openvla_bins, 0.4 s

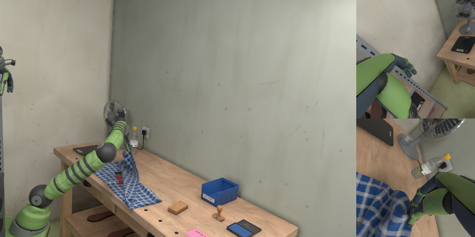R -338 217 2049, 25 92 29, -16 -26 95, 0, tips 14 28 147, 22 44 143, 5 42 143. L -962 -149 1665, -10 97 21, 19 23 -95, 118, tips 15 27 141, 23 -110 144, 6 -110 144. Camera 816, 10 -97 -21

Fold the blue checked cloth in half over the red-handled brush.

72 137 114 146 109 77 0 128 128 128 128 128 128 128 128 128 128 128 128 128 128 128 255 128 128 128 128 128 128 128 128 128
